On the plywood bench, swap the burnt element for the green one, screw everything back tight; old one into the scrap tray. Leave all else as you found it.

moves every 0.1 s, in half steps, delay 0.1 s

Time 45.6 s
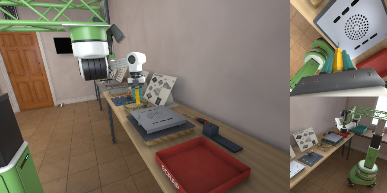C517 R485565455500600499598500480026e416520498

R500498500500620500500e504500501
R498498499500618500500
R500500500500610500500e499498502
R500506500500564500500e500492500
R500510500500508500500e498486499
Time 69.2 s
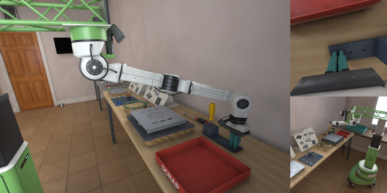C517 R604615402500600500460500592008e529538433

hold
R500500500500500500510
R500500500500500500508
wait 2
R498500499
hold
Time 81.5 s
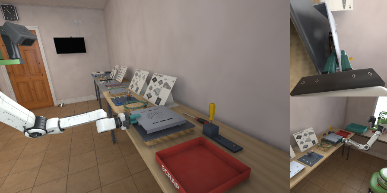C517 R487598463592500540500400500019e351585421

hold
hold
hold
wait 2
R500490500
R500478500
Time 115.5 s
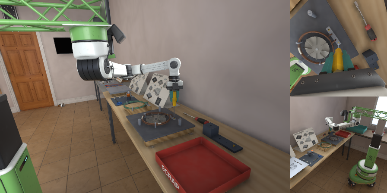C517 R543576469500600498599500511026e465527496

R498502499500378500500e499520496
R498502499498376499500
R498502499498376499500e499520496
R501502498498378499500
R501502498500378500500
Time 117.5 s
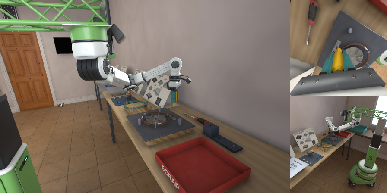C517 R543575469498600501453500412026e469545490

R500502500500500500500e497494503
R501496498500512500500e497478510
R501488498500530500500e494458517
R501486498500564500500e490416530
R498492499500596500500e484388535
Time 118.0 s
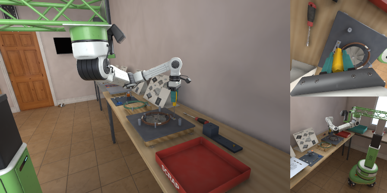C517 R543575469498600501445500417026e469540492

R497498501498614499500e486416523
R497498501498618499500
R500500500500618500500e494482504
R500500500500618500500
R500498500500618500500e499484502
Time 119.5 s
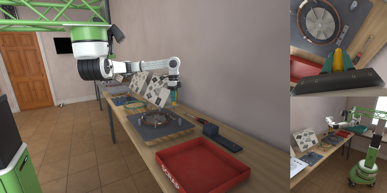C517 R542574469501600499568500574026e464521497

R500500500500620500500
R500498500500618500500
R500498500500618500500
R500500500501618498500
R500500500501618498500
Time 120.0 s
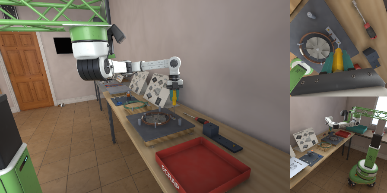C517 R543574469500600498599500484026e465521497

R498500499500620500500
R500500500502616501500
R500504500500574500500
R500508500500520500500
R498508499500458500500
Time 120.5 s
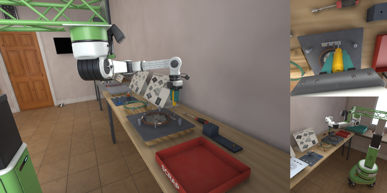C517 R543575469499600499542500409026e466520497

R499502497500410500500e498508499
R500502500500386500500
R500502500498378499500
R500502500498378499500e496512499
R498502499500378500500
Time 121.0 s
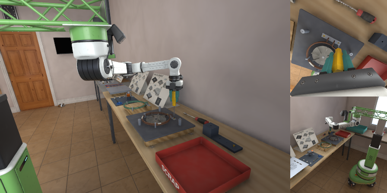C517 R543575469500600498593500463026e465524497

R499502497500378500500
R498502499498378499500
R500502500498378499500e499514497
R500502500498378499500
R501502498500378500500
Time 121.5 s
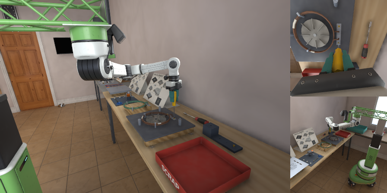C517 R542575469502600499574499567026e464527497

R501502498500378500500
R500502500498378499500e502520494
R500502500498380499500
R500502500498380499500e504522493
R501502498500378500500
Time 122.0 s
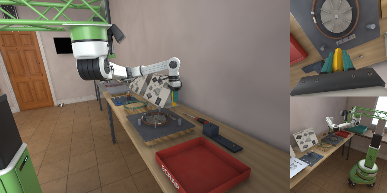C517 R543575469502600501472500596026e465532495

R501502498498378499500e504522493
R500502500498378499500
R500502500498378499500
R501502498500378500500e508530488
R500502500500378500500
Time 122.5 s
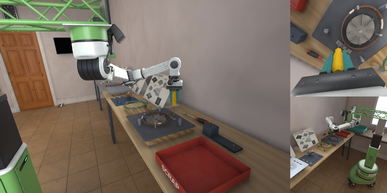C517 R543575469500600502401500517026e467538493

R498502499499380497500
R498502499499380497500e505532485
R500502500498382499500
R500502500498418499500e505516491
R500502500500464500500
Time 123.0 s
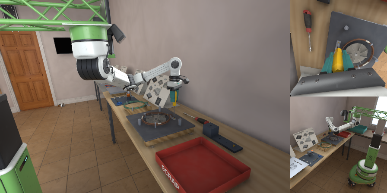C517 R543575469498600501447500415026e469547489

hold
hold
R501494498500516500500e497480510
R501488498500538500500e495452522
R501488498500572500500e488408536
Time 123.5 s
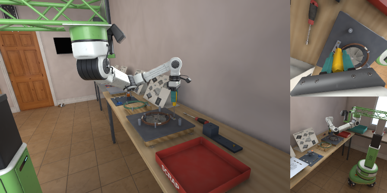C517 R543575469498600501447500415026e469542491

R500494500500602500500e484392537
R497496501498616499500e486420523
R498498499498618499500
R500500500500618500500
R500500500500618500500e497484503
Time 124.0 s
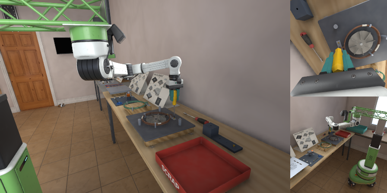C517 R542574469500600502401500484026e466526496

R500498500500620500500
R498498499500620500500e497480503
R500500500502618501500
R500498500502618501500
R498498499500618500500e495490503
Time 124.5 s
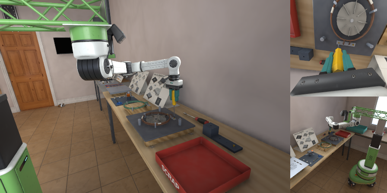C517 R543574469502600501440500580026e465522497

R498500499500618500500
R500500500500620500500
R500500500500620500500
R500498500500618500500
R500498500500618500500
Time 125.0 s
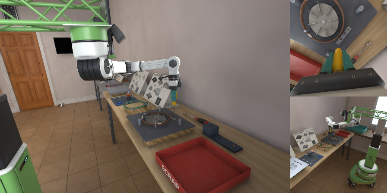C517 R542574469502600499545500590026e464521498

R500500500502620501500
R500500500502620501500
R500500500500618500500
R500498500500618500500
R500498500500618500500
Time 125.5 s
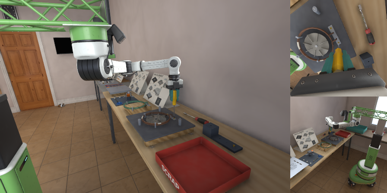C517 R543574469500600498600500501026e465520497

R500500500500620500500
R500500500500620500500e503506499
R500500500500610500500
R500504500500564500500
R500510500500508500500
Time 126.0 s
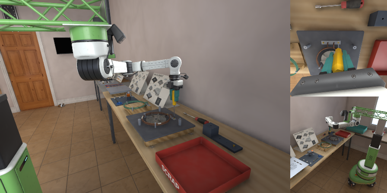C517 R543574469498600499543500410026e466521497

R498508499500448500500
R498502499500402500500
R498502499500382500500
R500502500500378500500e494520498
R498502499500378500500
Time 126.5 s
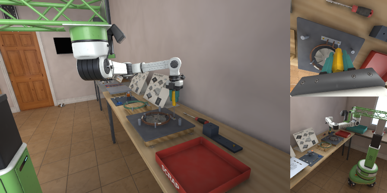C517 R543575469499600499585500447026e465525497

R500502500498378499500e494518498
R500502500498378499500
R501502498500378500500e499514497
R499502497500378500500
R498502499498378499500
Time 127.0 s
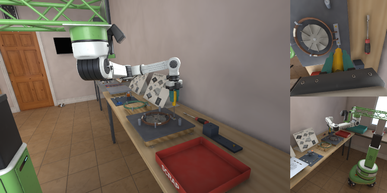C517 R543575469501600499585500553026e465529496

R500502500498378499500e499522496
R500502500498378499500
R501502498498378499500
R501502498498378499500e505524491
R501502498498378499500
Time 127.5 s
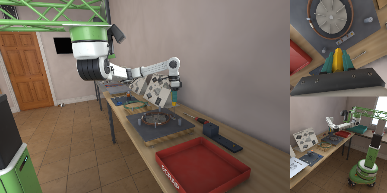C517 R542575469502600501490499599026e465535495

R500502500498378499500
R500502500498378499500e508530488
R501502498498378499500
R501502498500378500500e508526488
R500502500498380499500e505520491
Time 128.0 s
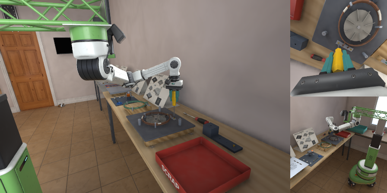C517 R543575469500600502406500534026e468541492

R498502499499384497500e501504498
R498502499501386498500e498484508
R500502500500384500500e501492503
R500502500498384499500
R501502498500420500500
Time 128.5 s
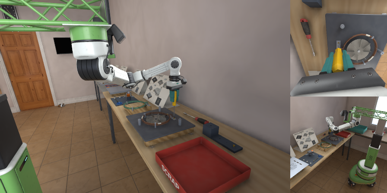C517 R543575469499600502425500433026e468541491

R501502498500466500500
hold
hold
R500494500498516499500e494474513
R500488500500536500500e490444524
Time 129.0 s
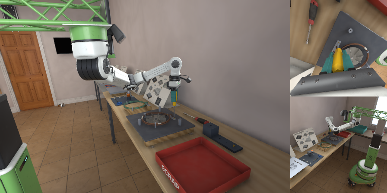C517 R543575469498600501454500411026e469544490

R501488498501572498500e485408533
R499494497500602500500e486392531
R497498501497614501500e489422520
R499498502498618499500
R500500500500620500500
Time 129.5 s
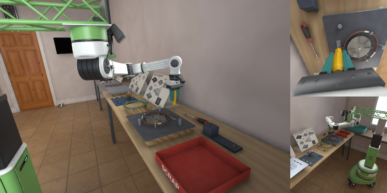C517 R543573469499600502407500462026e466524497

R501498498500620500500e497482503
R500500500500618500500
R497498501500618500500
R498500499500618500500
R500498500502618501500
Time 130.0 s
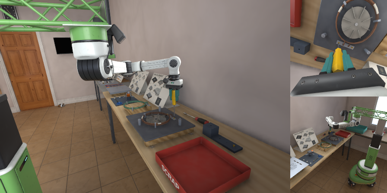C517 R543573469501600501424500565026e465521497

R500500500502618501500
R500500500500620500500
R500500500500620500500
R500498500500618500500
R499498497500618500500
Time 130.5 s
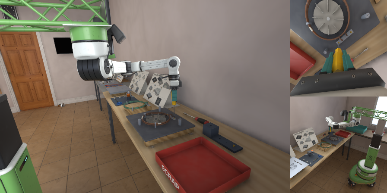C517 R543574469502600500524500597026e464521497

R498500499500620500500
R500500500500620500500
R500498500500618500500
R500498500500618500500
R500500500501618498500
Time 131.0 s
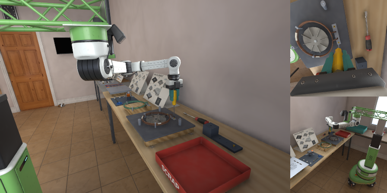C517 R542574469500600498597500523026e465521497

R500500500501620498500
R500500500502620501500
R500498500502618501500
R500500500500610500500
R500504500500564500500
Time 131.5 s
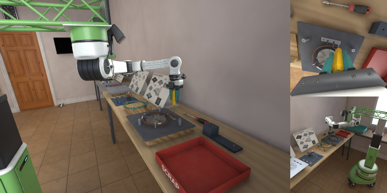C517 R543574469499600499565500424026e466520497

R500510500500508500500
R498508499500450500500e498504499
R498502499498408499500e494508500
R498502499500388500500
R500502500500384500500e494514500
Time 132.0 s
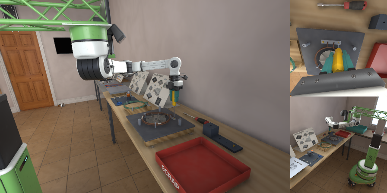C517 R542575469499600499570500429026e465521497

R500502500500384500500
R500502500498384499500
R499502497498384499500e496514499
R499502497498384499500
R501502498498384499500
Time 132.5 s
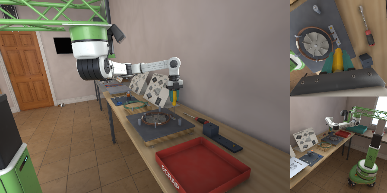C517 R542575469501600499597499526026e464525497

R500502500498382499500e501516496
R501502498498382499500
R501502498498384499500
R501502498498384499500e504518495
R500502500498384499500
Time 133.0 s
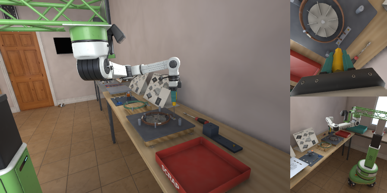C517 R543575469502600501514499599026e465530496

R500502500498384499500
R501502498498384499500e503502499
R501502498498384499500e501488503
R501502498498384499500e501480504
R501502498500384500500e503484503
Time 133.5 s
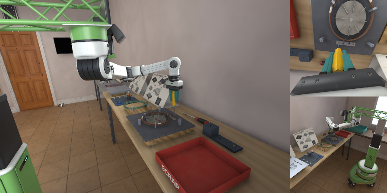C517 R543575469501600502420500560026e466529496

R501502498500384500500e501480504
R498502499498384499500e501484503
R498504499499384497500
R500504500500386500500e503512497
R501502498500394500500
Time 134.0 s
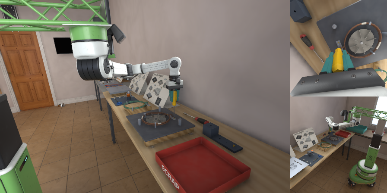C517 R542575469499600502405500468026e466527496

R501502498500432500500
hold
R500502500498496499500
hold
hold
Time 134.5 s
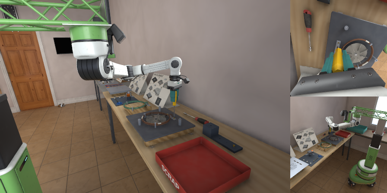C517 R543575469498600501433500426026e467529495

R501498498500508500500
R501494498500516500500
R498490499
R498486499e499484504
R500482500e501478504
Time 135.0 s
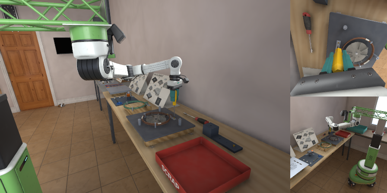C517 R543574469498600502428500431026e467528496

R500478500500506500500e501474504
R499468502500526500500e498468506
R496460507500552500500e494466506
R494470511497578501500e492486504
R496484513497596501500e493498502
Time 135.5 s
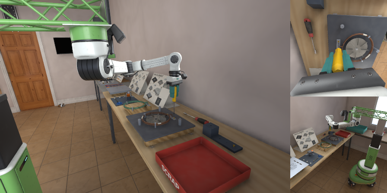C517 R542567469499600502416500446026e466521497

R496494513497606501500e493498502
R493496515499610502500e493500502
R493500515499612502500
R493500515499612502500
R493498515497610501500
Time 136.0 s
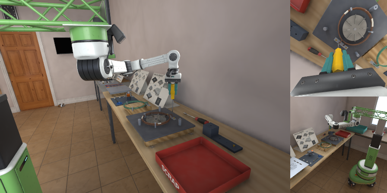C517 R541565473499600501408498538026e464521498

R493498515497610501500
R493498515497612501500
R493498515499612502500
R493498515499612502500e491504501
R494498513498612499500e487504502
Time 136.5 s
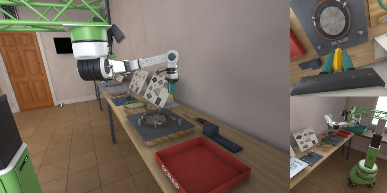C517 R539564477498600501485499599026e462520498

R494500513498612499500
R495498515497612501500
R495498515497612501500
R493498515498612499500
R493498515498612499500e489510501
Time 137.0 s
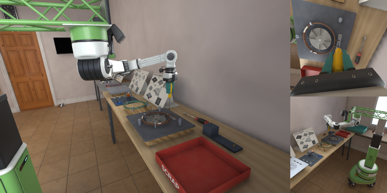C517 R538564481498600500577502564026e459520499

R493498515498612499500e494506500
R494500513498612499500e491498501
R493498515498610499500e491500501
R493500515498608499500e494506500
R493502515498606499500e491500501
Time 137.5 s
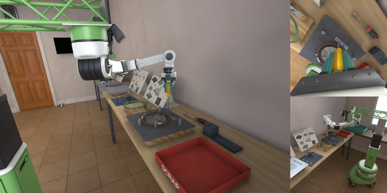C517 R536564485498600500594501467026e457521499

R496504513498602499500e493492502
R496508511498590499500
R496514507498560499500
R497516501500528500500
R500514500
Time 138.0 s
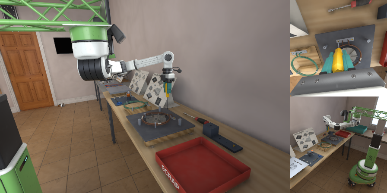C517 R534566488498600499540500408026e454521499

R500508500
R500504500
hold
hold
hold
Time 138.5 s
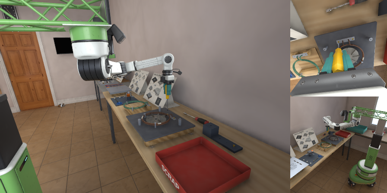C517 R534569488498600500536500407026e454522499

hold
R498510499e496498501
R498522499e496496501
R498528499e496496501
R498526499e496498501
R498520499e496502501
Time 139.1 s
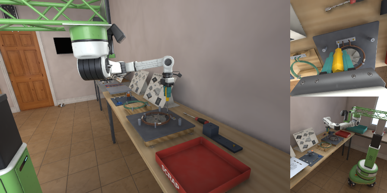C517 R534574488498600499536500407026e454522499

R500514500500496500500e500502500
R500508500500468500500
R500502500500438500500
R500502500500422500500
R500502500498416499500
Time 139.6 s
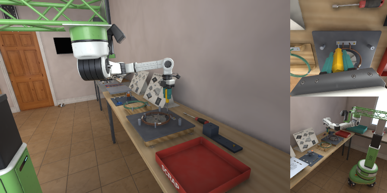C517 R534576488499600499562500422026e453523499

R498502499500406500500e496510499
R498502499500394500500
R498502499500386500500
R500502500500384500500e497518497
R501502498500384500500
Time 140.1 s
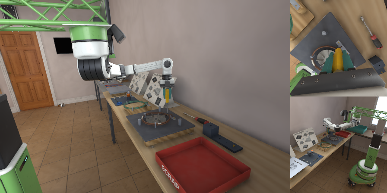C517 R534576488501600498600499503026e452527498

R500502500500384500500e499514497
R500502500498386499500
R500502500498386499500
R501502498500384500500e502522494
R501502498500384500500
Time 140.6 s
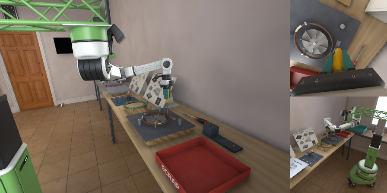C517 R534576488502600499547500588026e452531497

R500502500498386499500e506520494
R500502500498386499500e500500500
R501502498500384500500e501492503
R501502498500384500500e503486503
R501502498500386500500e501488503
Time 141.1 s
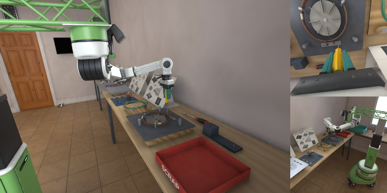C517 R534576488502600502446499584026e453533497

R500502500498386499500e503484503
R500502500498386499500e501484504
R500502500500386500500e501490503
R501502498500386500500e501486503
R499502497500386500500e504490501
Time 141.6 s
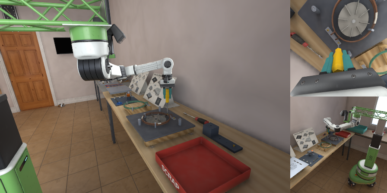C517 R534576488500600502400500495026e453529498

R498502499500386500500
R500502500498386499500
R500502500498386499500e504522495
R500502500500394500500
R498502499500432500500
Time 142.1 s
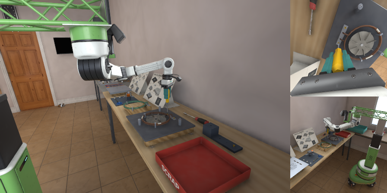C517 R534576488498600501462500407026e455532497

hold
hold
hold
R501494498500516500500
R501488498500536500500e503484503
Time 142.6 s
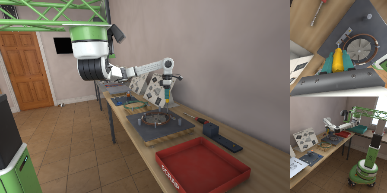C517 R534576488498600501470500405026e454532497

R501488498500572500500e496472507
R500496500500602500500e492454510
R500498500500616500500e491456510
R500498500500618500500
R500498500500618500500e495486503
